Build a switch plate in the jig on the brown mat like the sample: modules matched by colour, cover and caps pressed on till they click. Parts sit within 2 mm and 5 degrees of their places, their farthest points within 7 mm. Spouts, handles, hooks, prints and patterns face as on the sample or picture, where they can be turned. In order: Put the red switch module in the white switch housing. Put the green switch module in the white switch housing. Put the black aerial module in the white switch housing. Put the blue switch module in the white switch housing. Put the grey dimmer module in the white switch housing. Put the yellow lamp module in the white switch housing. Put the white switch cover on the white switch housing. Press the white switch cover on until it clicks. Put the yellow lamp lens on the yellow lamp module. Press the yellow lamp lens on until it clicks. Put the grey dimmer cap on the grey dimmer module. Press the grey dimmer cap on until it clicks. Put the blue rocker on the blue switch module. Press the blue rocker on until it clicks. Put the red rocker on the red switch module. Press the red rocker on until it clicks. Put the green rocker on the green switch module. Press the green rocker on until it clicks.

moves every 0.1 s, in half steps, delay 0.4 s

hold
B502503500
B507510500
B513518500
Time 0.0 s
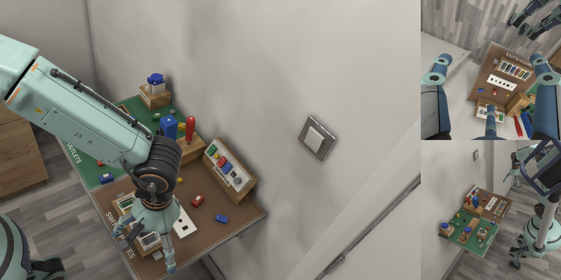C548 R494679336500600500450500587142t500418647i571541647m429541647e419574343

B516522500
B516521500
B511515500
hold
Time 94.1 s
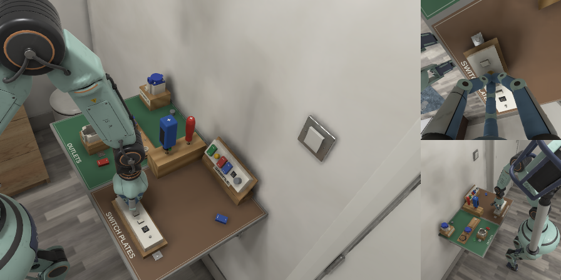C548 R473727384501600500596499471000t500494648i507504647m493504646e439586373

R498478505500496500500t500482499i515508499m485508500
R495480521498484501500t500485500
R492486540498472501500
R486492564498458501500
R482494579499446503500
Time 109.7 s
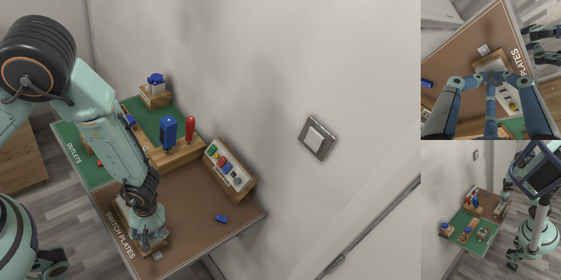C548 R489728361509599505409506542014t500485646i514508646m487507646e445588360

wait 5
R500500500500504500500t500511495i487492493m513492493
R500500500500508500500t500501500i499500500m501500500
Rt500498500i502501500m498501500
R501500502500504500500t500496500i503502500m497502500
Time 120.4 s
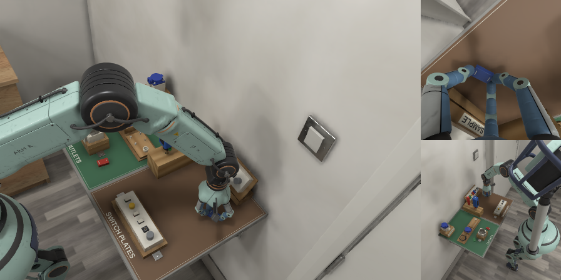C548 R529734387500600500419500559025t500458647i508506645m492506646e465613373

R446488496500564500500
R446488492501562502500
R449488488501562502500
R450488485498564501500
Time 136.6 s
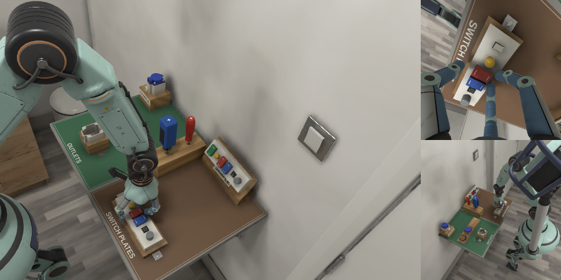C548 R481728381500600499581501559047t500440646i515509646m485508647e442588371

R529508521
R515512512
R505516504
R500516500
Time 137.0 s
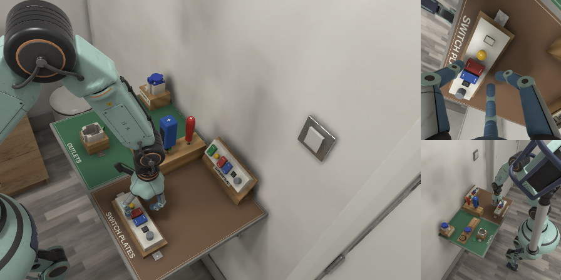C548 R487726385500600499581501559047t500440646i515509646m485508647e444590373

R499516498
R499520498503500496500t500501501
R499524498t500500502
Rt500502503
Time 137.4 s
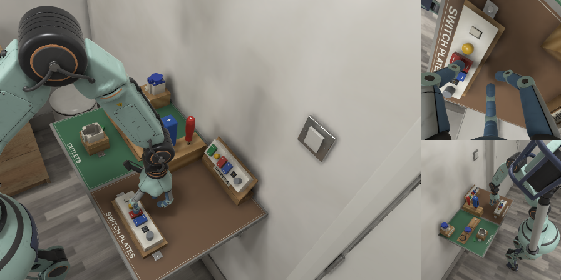C548 R489728387499600499581501559047t500440646i515509646m485508647e446592374

R497522499t500504504
R497522499
Rt500502503
Rt500499502
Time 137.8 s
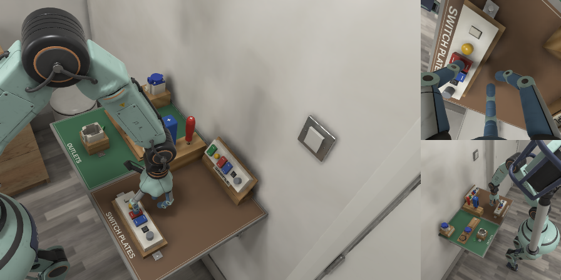C548 R490728387497600497581504559047t500440646i515509646m485508647e447593375

Rt500497500
R497522499t500495498
R497508499t500494496
R497490499t500493496
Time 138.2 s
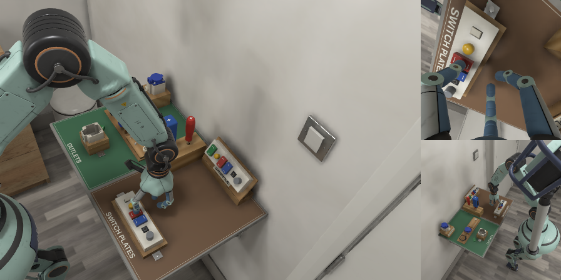C548 R489728387496600496581505558047t500441648i515509646m485508647e447593375

R497474499
R497462504504496495500t500501500
R490456519501486497500t500505502
R482450534502474499500t500506502
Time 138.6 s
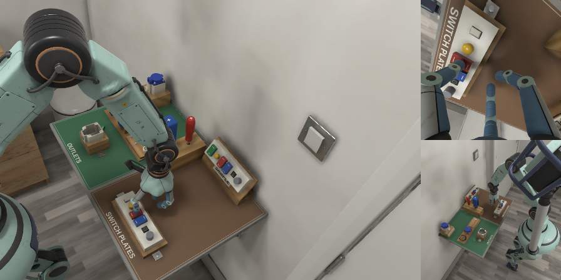C548 R490728387497600497581504559048t500439647i515509646m485508647e447593375

R468456555500460500500
R457466574500446500500t500502501
R450480587500436500500
R448490587501434502500
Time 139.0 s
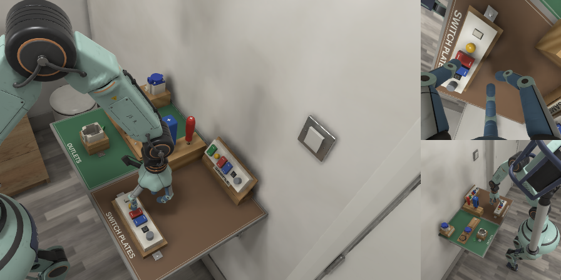C548 R489721389500600499578500563050t500436645i515509646m485508647e441588373

R447496588501434502500
R446500587501434502500
R443502586501432502500
R439502583501434502500
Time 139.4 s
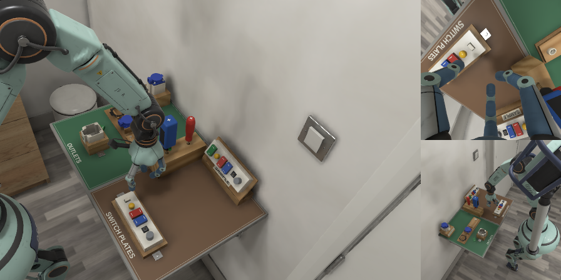C548 R478713406500600499543500590047t500440647i515509646m485508647e431583379

R438500580503436501500
R438500580503434501500
R434500577500432500500
R431502576500434500500
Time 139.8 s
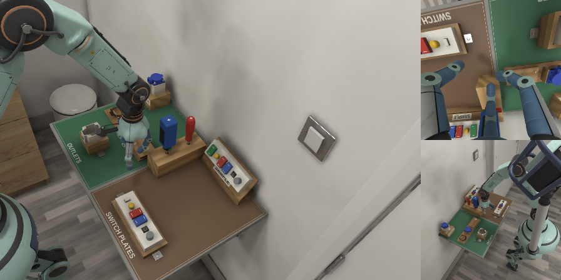C548 R468713423500600499499501600047t500440647i515509646m485508647e428584385

R429502575501434502500
R425502573501434502500
R427510567501436502500
R428518569501436502500
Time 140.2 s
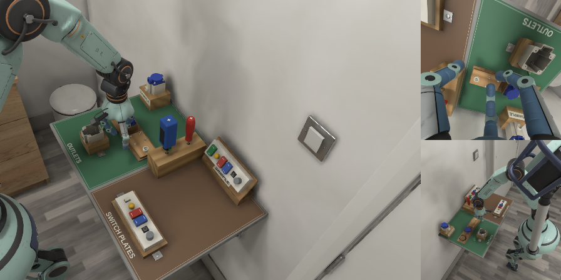C548 R452713443501600499445501584047t500440647i515509646m485508647e421586395

R438532559501446502500
R447544550501452502500
R461554534503466501500
R475556522503480501500
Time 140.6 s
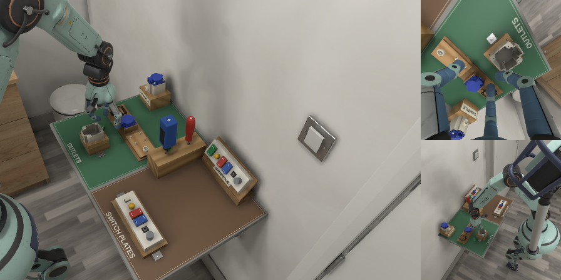C548 R438714457500600499415501552047t500440647i515509646m485508647e417588402

R489544510500490500500
R497532504
R500514500
hold
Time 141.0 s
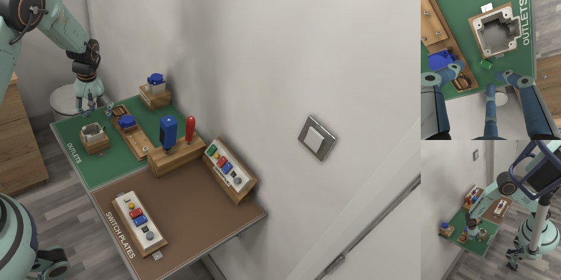C548 R426724468500600499401500517047t500440647i515509646m485508647e413597414

R500500500
hold
hold
hold
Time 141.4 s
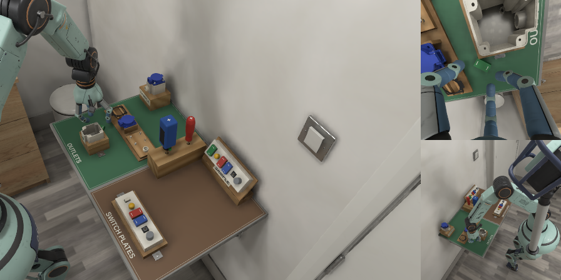C548 R425730469500600499401500514047t500440647i515509646m485508647e414600417

R499508498
R499520498
R500530500501498502500
R500534500
R501530497
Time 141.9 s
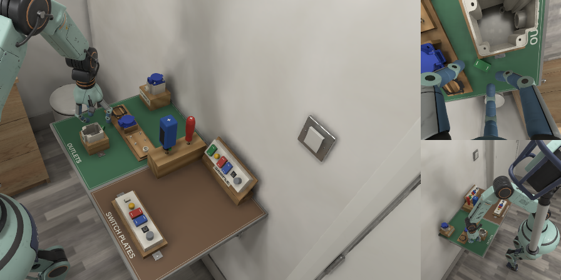C548 R425731469500600499401500514047t500440647i515509646m485508647e414600417

R500522500
R500516500
R500510500
hold
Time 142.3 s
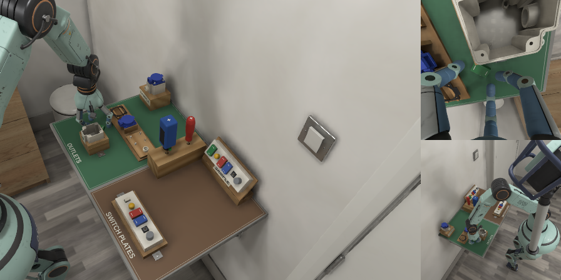C548 R425737469499600500401499513047t500440647i515509646m485508647e415603420

hold
hold
Rt500519500i493496500m506496500
hold
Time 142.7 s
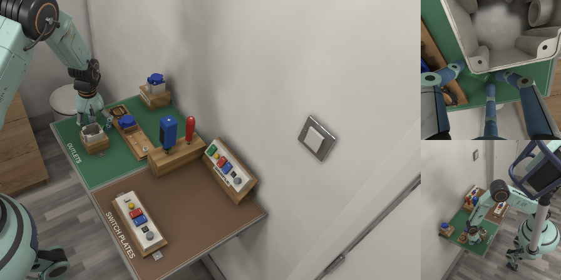C548 R425740469500600500401500514047t500440647i515509646m485508647e415606421

Ri494496500m506497500
hold
Rt500505499m504498499
Rt500507499i497497499m504497498
Rt500508499m505496498
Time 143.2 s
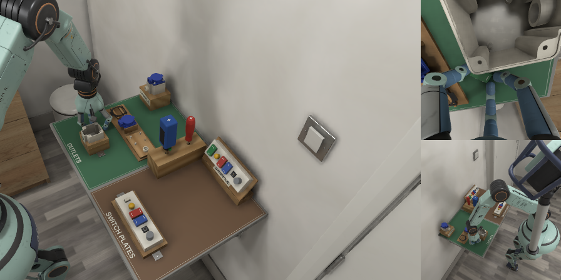C548 R425740469500600500401500514029t500456647i510506647m490506647e415606421

Rt500509498i495495498m505495497
Rt500510498i495495497m505494497
Rt500511498i495494496m504493496
hold
